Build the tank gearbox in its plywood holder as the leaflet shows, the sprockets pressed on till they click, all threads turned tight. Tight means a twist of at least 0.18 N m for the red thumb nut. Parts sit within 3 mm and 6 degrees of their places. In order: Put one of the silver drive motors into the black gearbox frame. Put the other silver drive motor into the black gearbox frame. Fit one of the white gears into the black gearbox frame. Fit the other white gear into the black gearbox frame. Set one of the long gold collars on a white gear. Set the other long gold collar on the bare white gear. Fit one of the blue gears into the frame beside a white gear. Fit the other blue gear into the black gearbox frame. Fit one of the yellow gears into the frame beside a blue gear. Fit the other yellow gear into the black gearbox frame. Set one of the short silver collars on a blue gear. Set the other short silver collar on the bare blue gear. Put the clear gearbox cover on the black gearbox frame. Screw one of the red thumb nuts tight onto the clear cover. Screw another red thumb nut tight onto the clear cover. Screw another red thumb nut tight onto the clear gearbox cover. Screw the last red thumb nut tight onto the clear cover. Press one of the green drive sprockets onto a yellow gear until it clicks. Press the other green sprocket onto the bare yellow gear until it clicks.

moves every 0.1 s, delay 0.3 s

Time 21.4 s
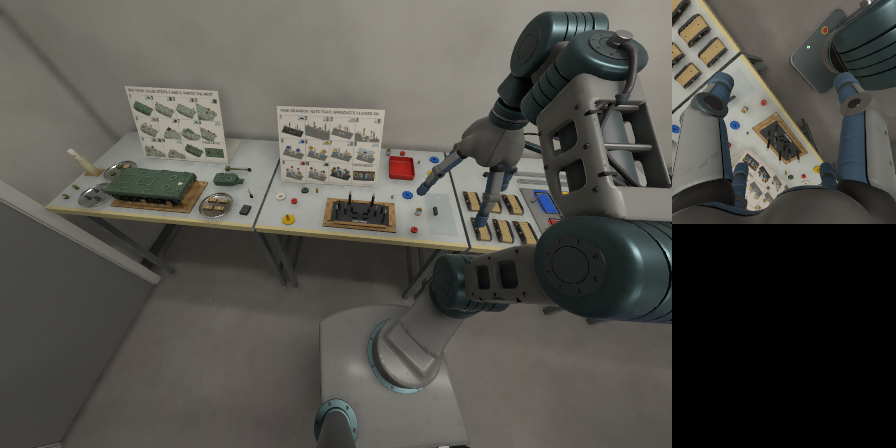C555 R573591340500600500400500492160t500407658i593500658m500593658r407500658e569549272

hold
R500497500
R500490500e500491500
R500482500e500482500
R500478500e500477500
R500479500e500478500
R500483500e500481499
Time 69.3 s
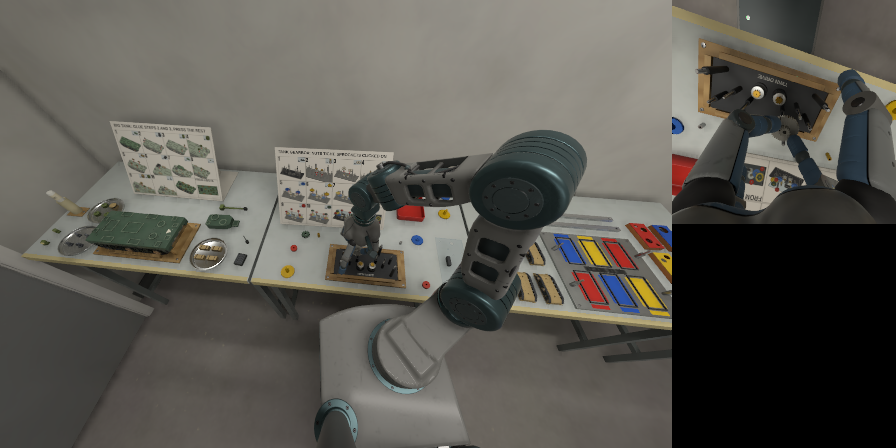C555 R519661339500600500417500556019t500482657i597500656m500519657r403500656e559549301

hold
hold
hold
R500501500
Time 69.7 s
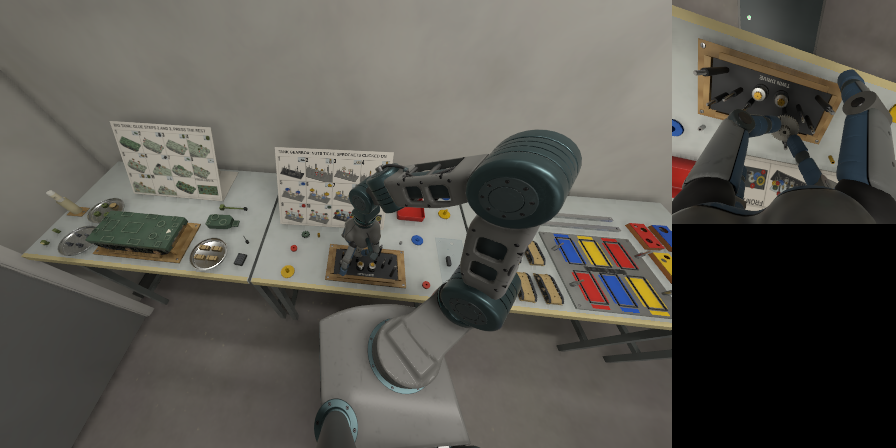C555 R519662339500600500417500556019t500482657i597500656m500519657r403500656e559549301

R500503500
R500505500
R500505500
R500506500
R500505500
hold
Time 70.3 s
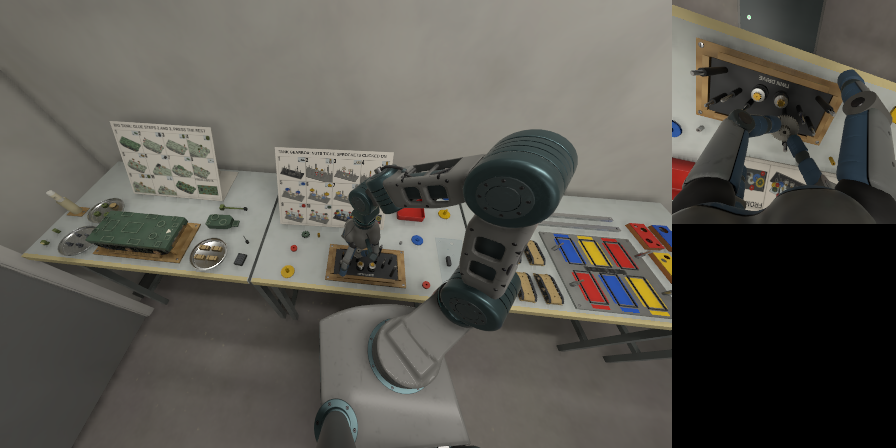C555 R520664339500600500417500556019t500482657i597500656m500519657r403500656e558550302

hold
hold
R500508500
R500515500
R500517500
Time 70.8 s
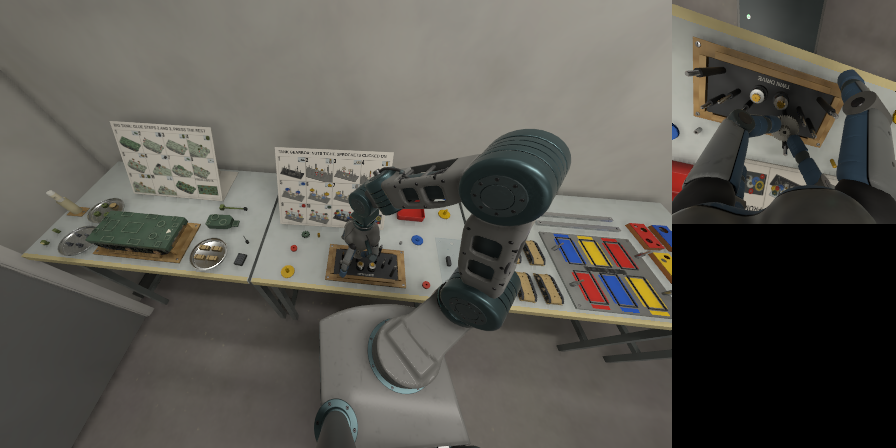C555 R519665339500600500417500556019t500482657i597500656m500519657r403500656e557550303

R500514500
R500511500
R500507500i501500500r499500500
R500504500t500505497i507500497m500492496r492500496
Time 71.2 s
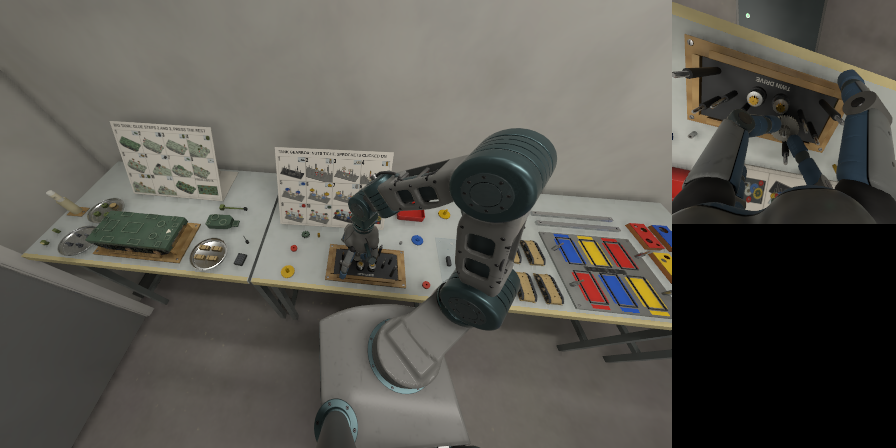C555 R520671339500600500417500556019t500482657i597500656m500519657r403500656e554552306

Rt500499499i515500492m500498498r485500492
R500500500t500496500i520500488m500503500r478500486
Rt500495501i514500490m500504501
Ri513500490m500505501r486500489
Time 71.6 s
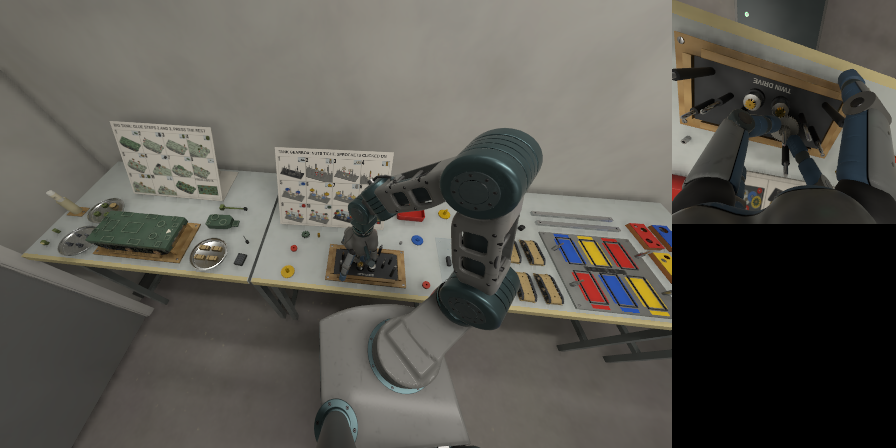C555 R519673339500600500417500556019t500481657i599500655m500519657r402500655e553552307

Ri509500492m500503501
Rm500501500
Rt500501500
hold
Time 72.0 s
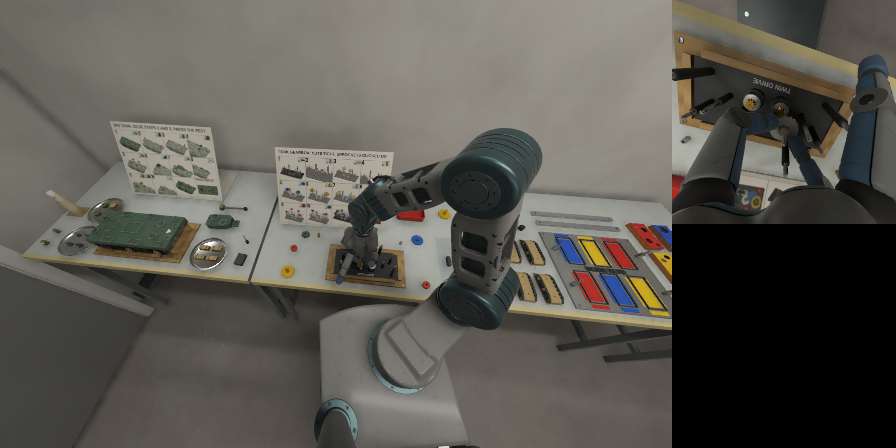C555 R519673339500600500417500556027t500477657i619500642m500523657r379500641e553552307

hold
R500494500
R500488500
R500483500
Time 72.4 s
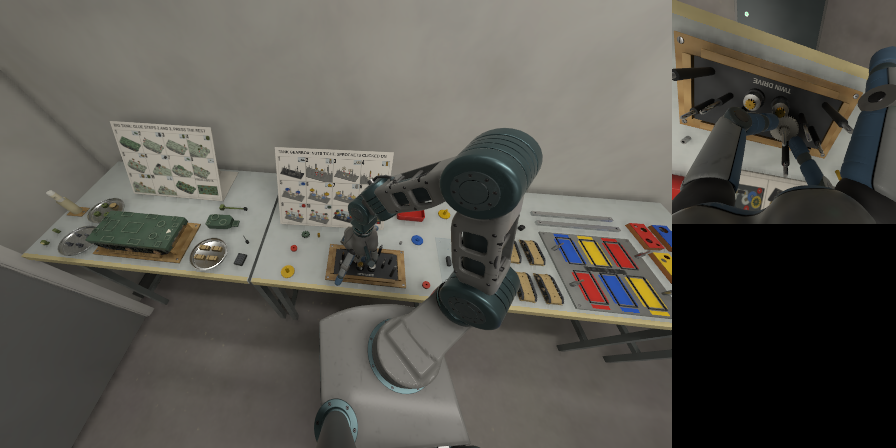C555 R519673339500600500417500556027t500477658i624500638m500523657r376500638e553552307

R500483500
R500489500
hold
hold
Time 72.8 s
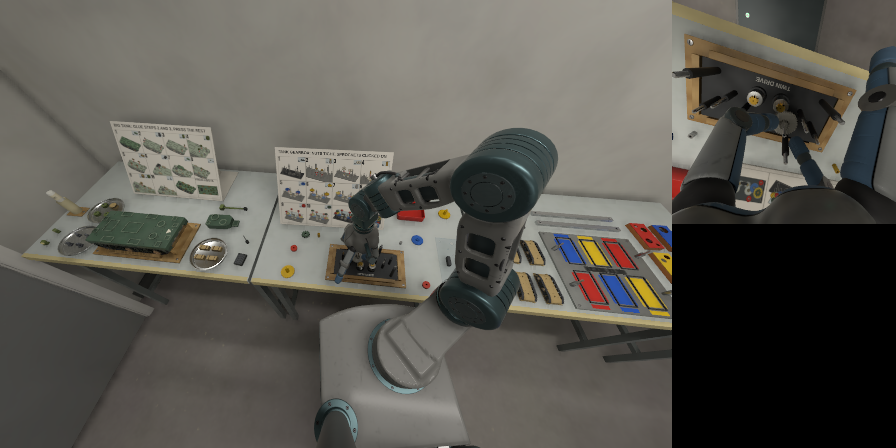C555 R519667339500600500417500556027t500477658i624500638m500523657r376500638e556550304

hold
Rt500496501i499500501m500503501r501500501
Rt500479506i492500507m500520506r508500507
Rt500454506i481500514m500546506r519500514
Rt500443501i474500517m500561501r526500517
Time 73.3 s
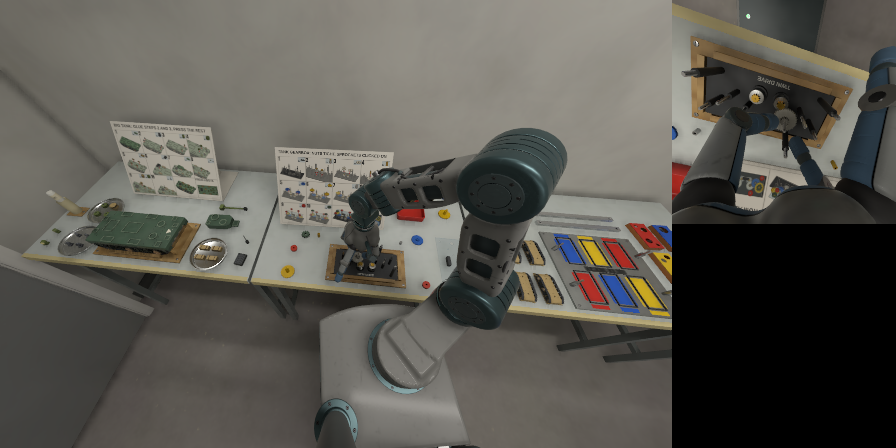C555 R519666339500600500417500556027t500477658i624500638m500523657r376500638e557550304

Rt500450494i476500514m500553495r523500513
Ri485500508
Rr507500503
hold
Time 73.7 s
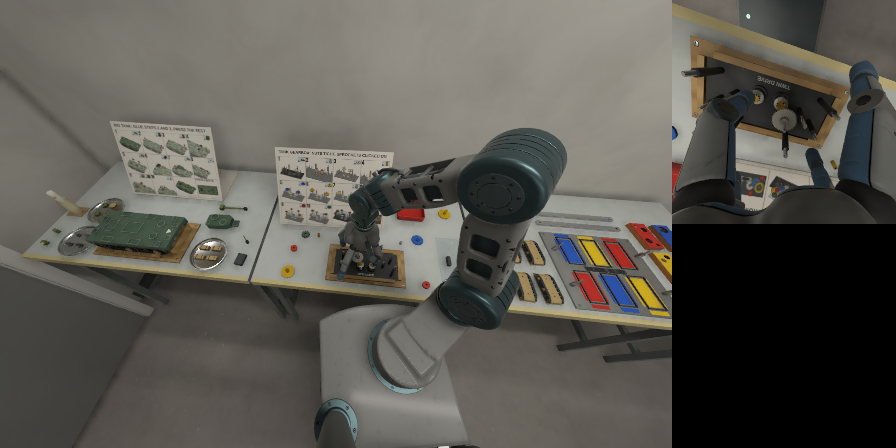C555 R519666339500600500417500556140t500419662i601500654m500579663r399500654e557550304

hold
R503492500t500512500i487500500m500489499r513500500
R507484500
R521479501500501500500t500511500m500490500r511500500
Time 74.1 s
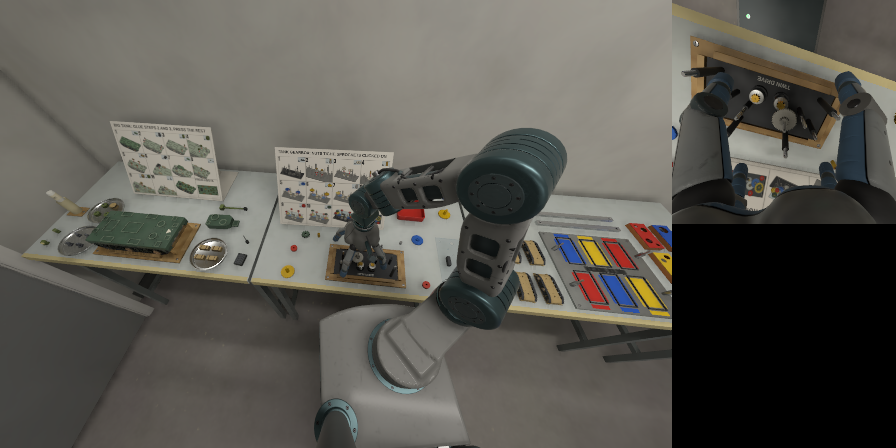C555 R519666339500600500417500556160t500407658i594500657m500593658r406500657e557550304

R536478502500502500500t500510499i490500499m500490499r511500499
R547478503500503500500t500511500i489500500m500489500r512500500
R552480503500504500500t500511500i488500500m500489500r511500500
R553481503499504500500t500512500i488500500m500489500r512500500
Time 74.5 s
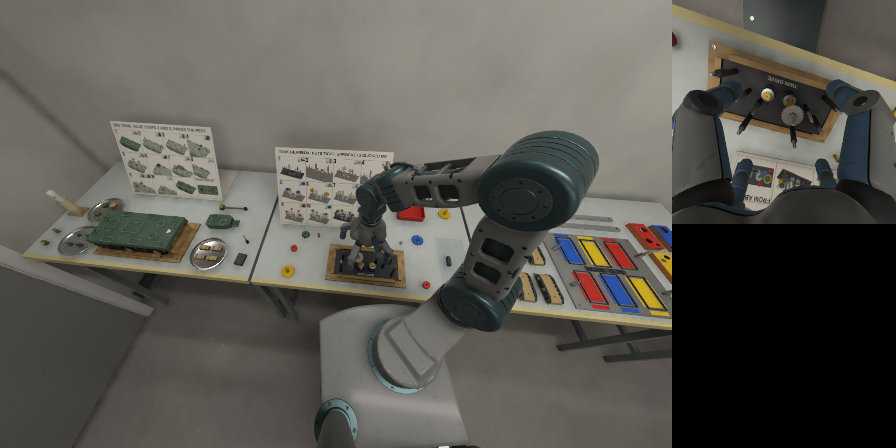C555 R528658339500600500418500557140t500421658i580500658m500581658r420500658e565548297

R554480503499504499500t500511500i489500500m500489500r512500500
R554480503500504499500t500511500i488500500m500489500r512500500
R553480503500505499500t500512500i488500500m500489500r512500500
R553480503500505499500t500512500i488500500m500489500r512500500
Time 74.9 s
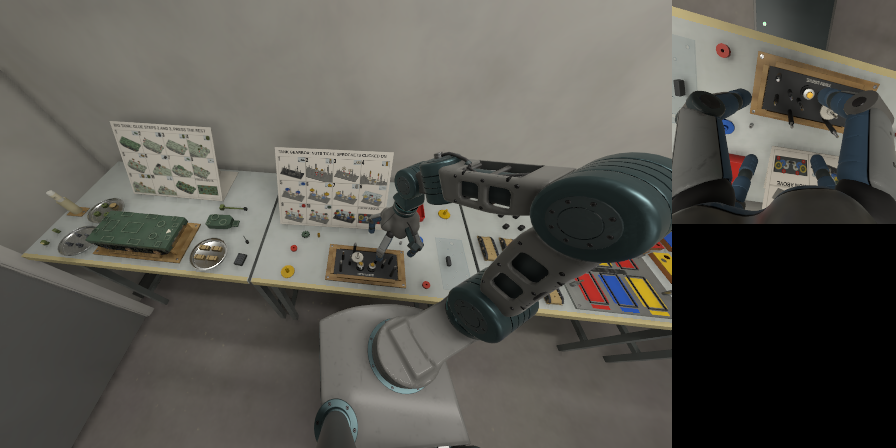C555 R550650341499600500421500561112t500436658i566500658m500567658r434500658e575546285

R553481503500504499500t500512500i488500500m500488500r512500500
R554481503500504499500t500512500i488500500m500488500r512500500
R554480503500504499500t500513500i488500500m500488500r512500500
R553480504500504499500t500513500i488500500m500488500r512500500
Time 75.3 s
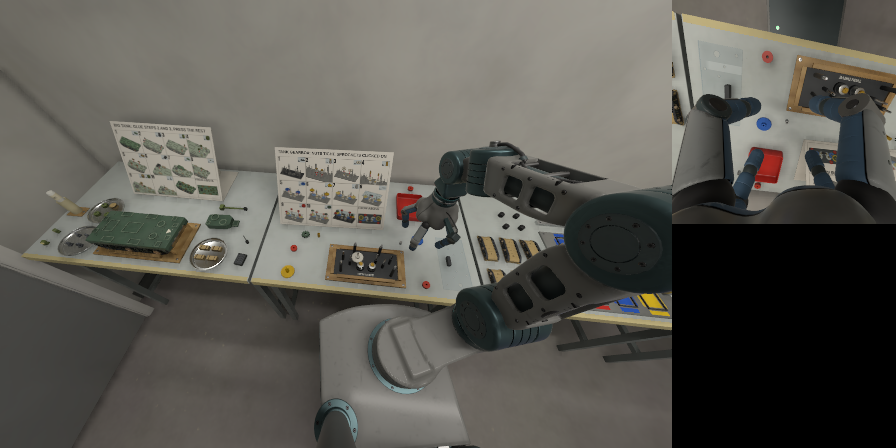C555 R572641342500600500425500566085t500451658i553500658m500554658r448500658e579546277

R553481504500504499500t500513500i487500500m500487500r513500500e509502502
R553481503500504500500t500513500i487500500m500487500r513500500
R553481502500504500500t500506500i487500500m500487500r513500500
R553480504500504499500t500506500i489500500m500487500r508500500
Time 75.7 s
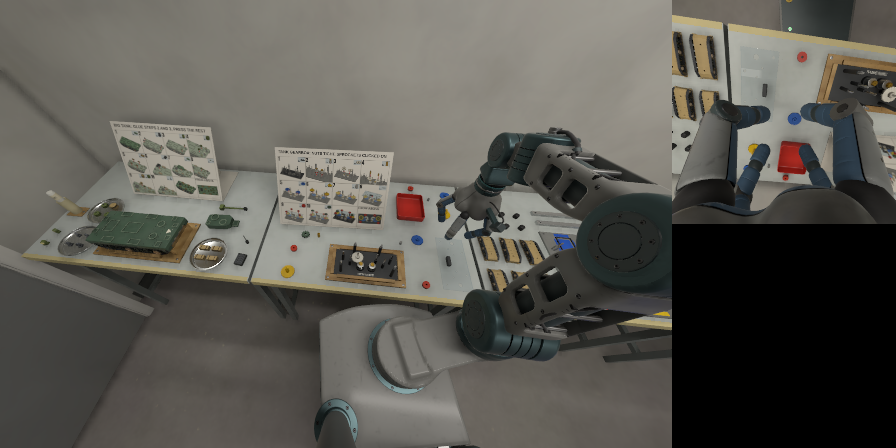C555 R595633344500600500429500570055t500466658i539500658m500540658r462500658e582546276

R553481505500504499500i494500500m500494500r506500500
R554481503500505499500t500502499i498500499m500497499r501500499
R554481503500505499500t500505498i494500498m500494498r507500498
R553480504500504499500t500501500i498500500m500498500r502500500
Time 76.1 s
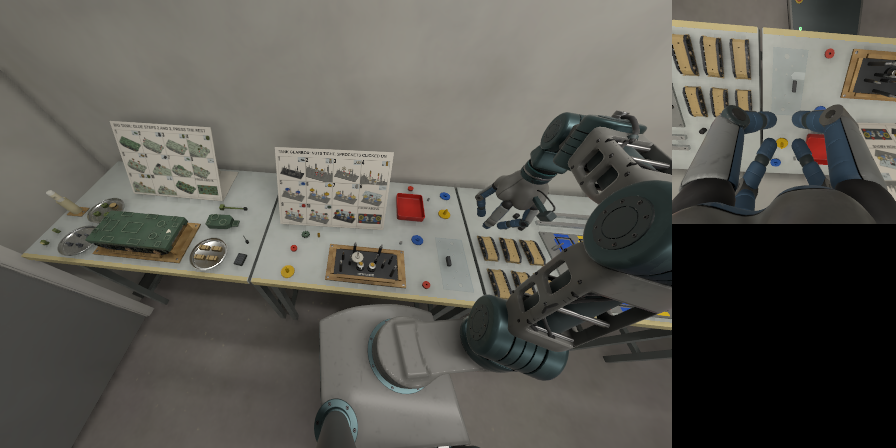C555 R614626345499600500432500573034t500474658i526500658m500527658r473500658e586547279

R552480504500503499500
R553481504500502499500t500498501
R552483504
R545491504e530519521
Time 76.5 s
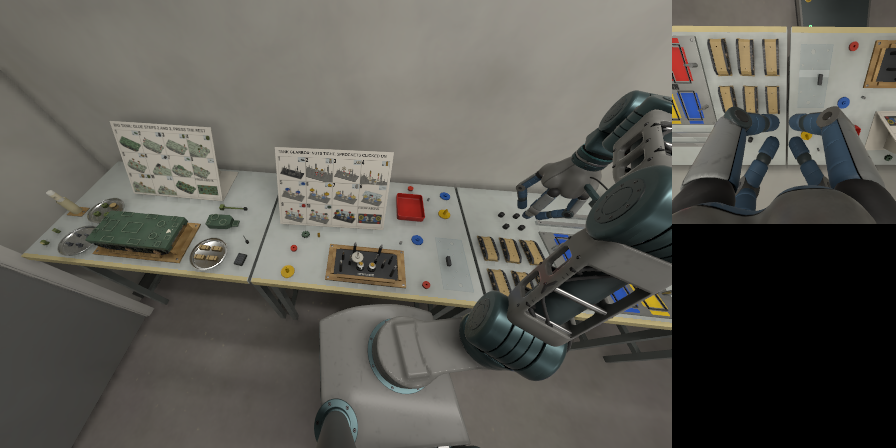C555 R640616346499600500437500578027t500477657i523500657m500523657r477500657e596551289

R535500504
R520503502
hold
hold
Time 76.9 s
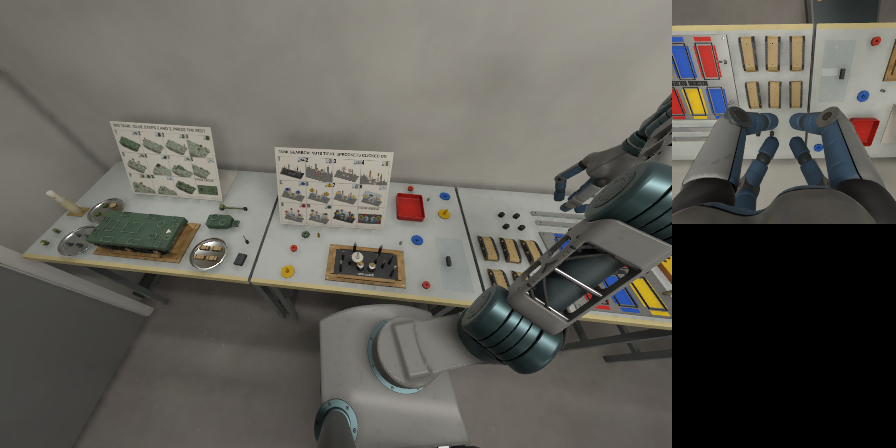C555 R657612347500600500438500578029t500476658i523500658m500524658r476500658e606557296

R500500500
hold
hold
B500500503
